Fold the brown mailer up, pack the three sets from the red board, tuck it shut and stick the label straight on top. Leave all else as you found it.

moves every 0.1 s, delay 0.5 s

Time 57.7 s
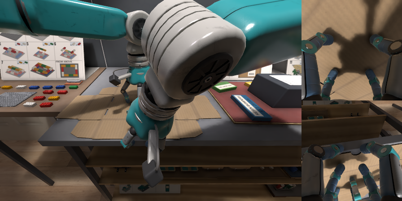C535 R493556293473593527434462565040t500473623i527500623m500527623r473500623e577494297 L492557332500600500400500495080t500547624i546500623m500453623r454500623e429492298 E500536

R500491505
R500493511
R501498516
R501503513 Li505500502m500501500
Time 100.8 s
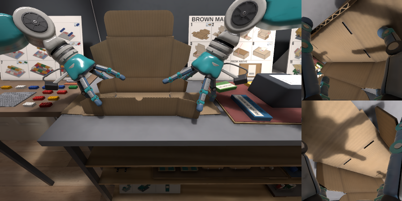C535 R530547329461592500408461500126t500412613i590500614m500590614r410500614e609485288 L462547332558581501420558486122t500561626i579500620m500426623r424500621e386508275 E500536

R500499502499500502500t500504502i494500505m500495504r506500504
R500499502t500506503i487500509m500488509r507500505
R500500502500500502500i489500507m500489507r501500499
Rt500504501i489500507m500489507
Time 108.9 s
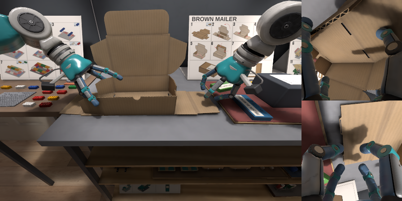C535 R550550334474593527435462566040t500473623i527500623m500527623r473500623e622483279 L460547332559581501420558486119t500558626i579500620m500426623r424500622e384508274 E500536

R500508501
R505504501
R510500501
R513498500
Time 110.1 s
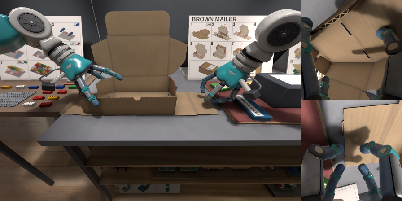C535 R551553333474593527435462566040t500473623i527500623m500527623r473500623e622485278 L460547332559581501420558486120t500559626i579500620m500426623r424500622e385508274 E500536

hold
hold
R496501501
R492501502
R489500501t500498500
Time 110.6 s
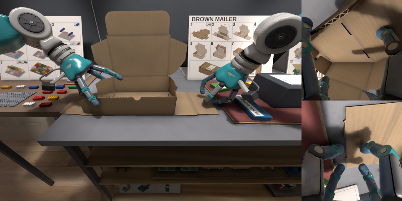C535 R551555334474593527435462566039t500474623i527500623m500527623r473500623e622486278 L460547332559581501420558486120t500559626i579500620m500426623r424500622e385508274 E500536

R490500501t500498501
R492500500t500498501
hold
L498514499
hold
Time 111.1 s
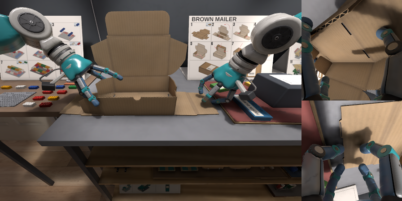C535 R549555334474593527435462566039t500474623i527500623m500527623r473500623e621486279 L460547332559581501420558486120t500559626i579500620m500426623r424500622e385508274 E500536

Rt500501500
R492500499
R490498499
R489494499t500503500
R489490499
R489485500t500508498
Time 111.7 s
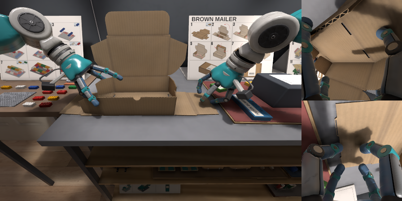C535 R548554335475593527434463566041t500472623i527500623m500527623r473500623e619486280 L460547332559581501420558486120t500559626i579500620m500426623r424500622e384508274 E500536

R488483501t500510497
R486482501t500512497
R484482501t500514497
R481483500t500515496
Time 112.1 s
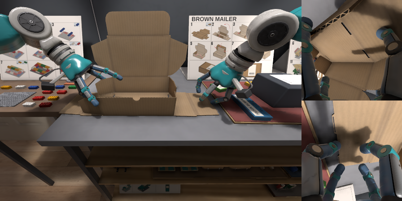C535 R547553334475593527434463566046t500467625i527500623m500527623r473500623e619486281 L460547332558581501420558486120t500559626i579500620m500426623r424500622e384508274 E500536

R479486500t500516496
R483493501t500516495
Rt500514496
hold
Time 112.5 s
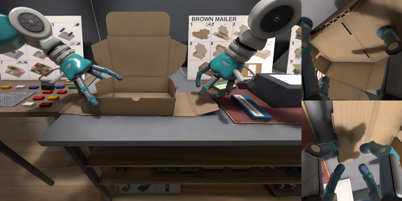C535 R545546334476593527434464566047t500466625i527500623m500527623r473500623e618482282 L459547332558581501419558487121t500560626i579500620m500426623r424500622e384508274 E500536

Rt500504500
Rt500496502
Rt500491503
R504496501t500491502
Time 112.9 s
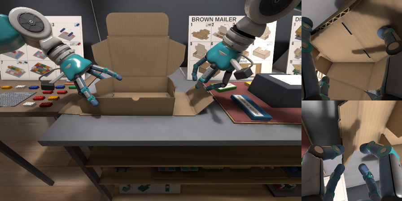C535 R541541334475593526434464566033t500480620i527500623m500527623r473500623e616481284 L459547333558581501419558487121t500560625i579500620m500426623r424500622e384508275 E500536

R512492501498500501500e508491495
R517494499494499503500t500490501i508500500m500508500r493500500
R517502496489498506500
R514511494485497509500i506500500m500506500
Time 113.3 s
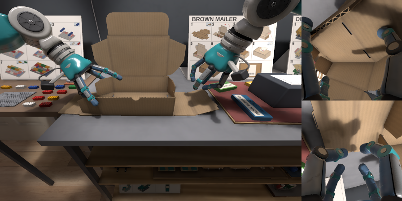C535 R540542334474593527435463566034t500479622i527500623m500527623r473500623e616482284 L459547332558581501419558487121t500560625i579500620m500426623r424500622e384508274 E500536

R512516494484497510500
R508521496488497509500
R501527498494498507500
R492524499498499506500t500498500i502500500m500502500r498500500
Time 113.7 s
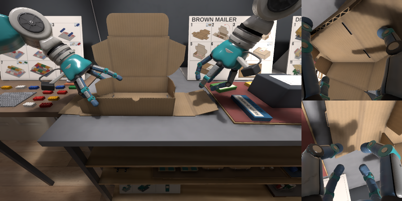C535 R546541333470593518435466568050t500468623i532500623m500532623r469500623e620480281 L459548332558581501419558487121t500560625i579500620m500426623r424500622e385508274 E500536

R483513500499500506500
R479498502500500506500t500497500i503500500m500503500r497500500
R480485501500500506500i502500500
R482476501500500506500
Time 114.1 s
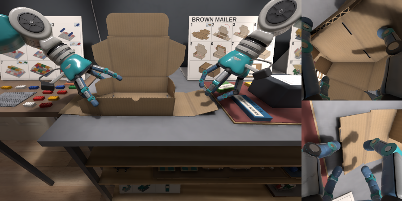C535 R549550331457590501437469571054t500466623i534500623m500534623r466500623e621487279 L459548332558581501419558487121t500560625i579500620m500426623r424500622e385508274 E500536

R484472501500500505500e499490504
R484472502500501505500e498490505
R482473502500500505500e497491505
R480475501500500505500
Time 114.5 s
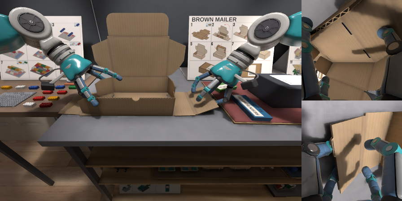C535 R541550331449586500440464571060t500463623i537500623m500537623r464500623e618490280 L459548332558581501419558487121t500560625i579500620m500426623r424500622e385508274 E500536

R477478501500500506500
R475481501500500508500
R473484502500500509500t500501500r501500501
R471488502500500510500
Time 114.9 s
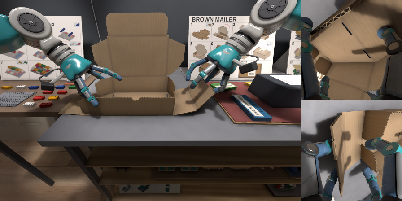C535 R534539331443582501443460571061t500462623i537500623m500537623r463500623e617486282 L459548332558581501419558487121t500560625i579500620m500426623r424500622e385508274 E500536

R470492502500500511500
R488493501500500512500t500505500i492500500m500492500r505500500
R520491500500500513500i490500500m500490500r506500500
R544491500500500509500t500506500i495500500m500495500
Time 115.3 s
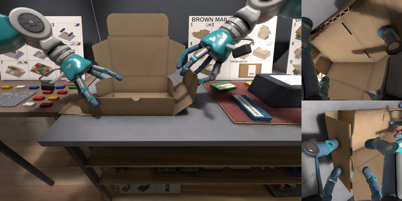C535 R524530331434576501447454571061t500462623i537500623m500537623r462500623e614487284 L459548332558581501419558487121t500560625i579500620m500426623r424500622e385508274 E500536

R551496500500500500500t500506500i495500500m500495500r506500500e529494477
R548503500500499493500t500501500i499500500m500499500r502500500e523487483
R546511500500499490500t500508497i488500496m500487496r513500496e518488486
R542519500499500489500t500516494i477500490m500476490r524500490
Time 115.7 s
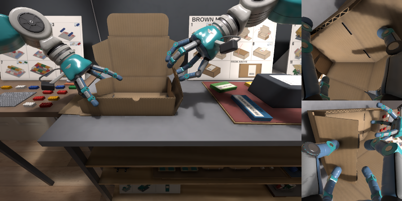C535 R520526331422563501456445571052t500466623i532500623m500532623r466500624e615492281 L460548332558581501419558487121t500560625i579500620m500426623r424500622e385508274 E500536

R536526500499500489500t500501501i501500501m500501501r501500501
R525532500500500491500r493500503
R515534501500500494500t500493503
R503531501
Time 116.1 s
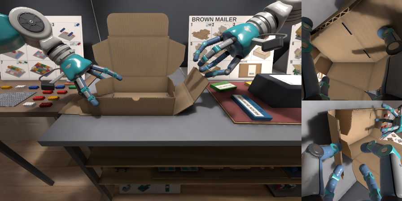C535 R541527331426567501453447571041t500472623i526500622m500526623r472500623e626488273 L459547332558581501419558487121t500560625i579500620m500426623r424500622e385508274 E500536

R492528501500500501500t500499500
R482521501500500505500m500501500
R474512501500500510500
R468501502500500513500e489517502
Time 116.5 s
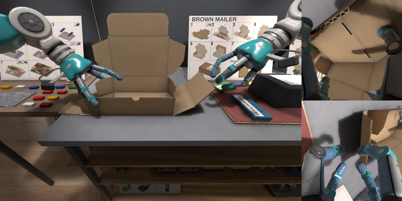C535 R553540331435576501447454571037t500474623i525500623m500525623r475500623e628490270 L459547332558581501419558487121t500560625i579500620m500426623r424500622e385508274 E500536

R466494501500500513500e488514504
R465489502500500511500e488511506
R465486501500500508500
R465486501500500504500
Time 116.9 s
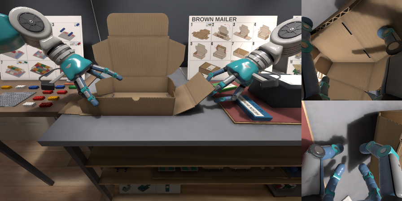C535 R546549331430571501450450571040t500473623i527500623m500527623r474500623e624498271 L459547332558581501419558487121t500560625i579500620m500426623r424500622e385508274 E500536

R466488502500501502500
R468492502
R472494501
R480497501
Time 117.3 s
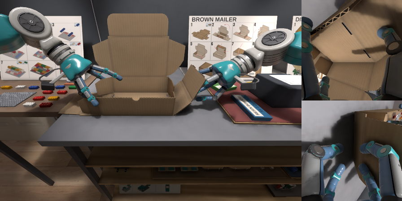C535 R533546331420560500458443571040t500473623i527500623m500527623r474500623e620502273 L459547332558581501419558487121t500560625i579500620m500426623r424500622e385507274 E500536

R487500500i505500502
Rm500503501
Ri507500503m500501500
Ri507500503
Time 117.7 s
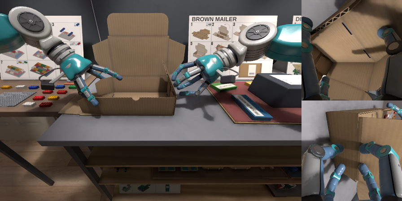C535 R519541331418557501461442571038t500473623i523500622m500525622r474500623e613503279 L459547332558582501419558487122t500561625i579500620m500426623r424500622e384508274 E500536

R497502500500499496500i508500503r499500501
R495502500500499488500
R494501500500500483500i507500503e492474517
R494501500499500481500r499500500e488471519
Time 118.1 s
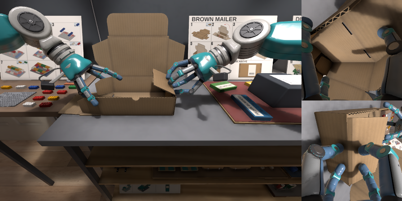C535 R516540331418557501461442571041t500473623i524500621m500527623r474500623e611503280 L459547332558581501419558487122t500561625i579500620m500426623r424500622e384508274 E500536

R494501500499500481500t500496500i510500502m500504500r494500500
R494502500500500481500i509500501r494500500
R495504500500500481500i507500500m500505501r494500500
R495507501499500481500i503500499m500504501r499500500
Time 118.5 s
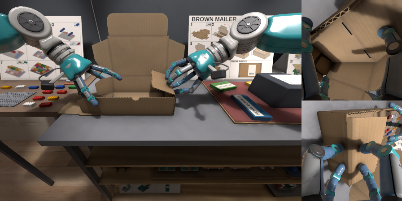C535 R516540331426568501453448571041t500473623i528500623m500527623r473500623e610496284 L459547332558581501419558487122t500561625i579500620m500426623r424500622e384508274 E500536

R495509501499500481500t500496500i499500499m500507501r498500500
R495511501499500481500i497500499m500508501
R495514501499500481500t500497500
R496516501499500481500
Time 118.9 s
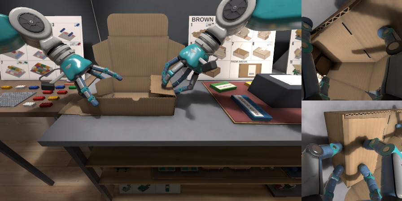C535 R514541331447585501441462571046t500469623i537500625m500529622r467500623e603487291 L459548332558581501419558487122t500561625i579500620m500426623r424500622e385508274 E500536

R497517501500500483500m500499500
R499517501500500485500i497500500m500497500
R500514501500500489500i497500499m500498499r502500499
Rt500505499i492500498m500493498r508500498
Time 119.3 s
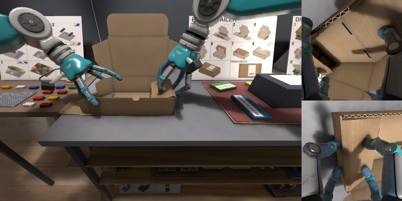C535 R512545331471596500433480571058t500465623i536500624m500537623r465500623e590482297 L459548332558581501419558487122t500560625i579500620m500426623r424500622e385508274 E500536

R501504501t500509498i487500497m500488497r513500497
Rt500510497i487500497m500488497r513500497
Rt500507498i491500498m500492498r510500498
Rt500504499i497500499m500499500r506500499
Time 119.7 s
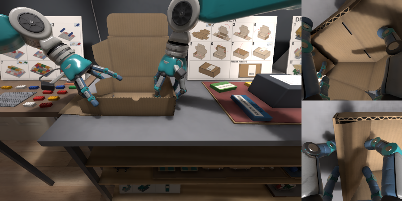C535 R512551331492600500430494571058t500464623i536500623m500536623r464500623e579481299 L460548332558581501419558487121t500560625i579500620m500426623r425500622e385508274 E500536

Rt500502500i500499500m500501501r504500500
R501502500t500509498i492499498m500493499r513499497
R502502500t500519493i479499491m499480492r526499489e502497500
R502502500t500527488i467499483m499468484r536499481
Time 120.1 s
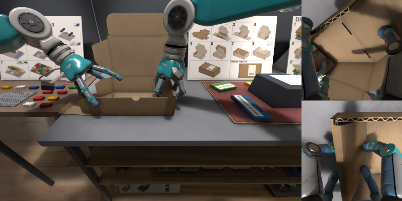C535 R512552331493600501430494571049t500467623i530500622m500530622r468500622e579481299 L459548332558581501419558487121t500560625i579500620m500426623r425500622e385508274 E500536

R502501501t500523489i471499485m499471485r533499482
Ri474500486m500475486r531500483
R502500501i477500487
R503500501
R504500501
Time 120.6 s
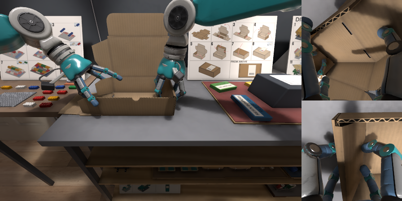C535 R513552331493600501430495571040t500472621i525500621m500525621r472500621e579480299 L459547332558581501419558487121t500560625i579500620m500426623r425500622e384508274 E500536

R505500501
R505500501
R505500501
hold
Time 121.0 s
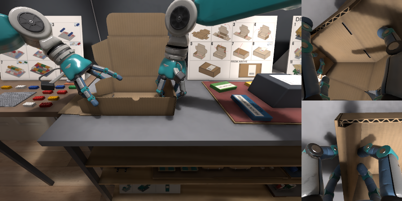C535 R513552331492600501430494571034t500473621i521500619m500521619r473500621e580480299 L459547332558581501419558487121t500560625i579500620m500426623r425500622e385508274 E500536

hold
hold
hold
hold
R505500501
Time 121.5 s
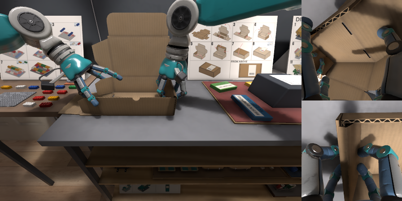C535 R513552331492600501430494571033t500474621i521500619m500521619r474500621e581480299 L460547332558581501419558487121t500560625i579500620m500426623r425500622e385508274 E500536

hold
hold
hold
hold
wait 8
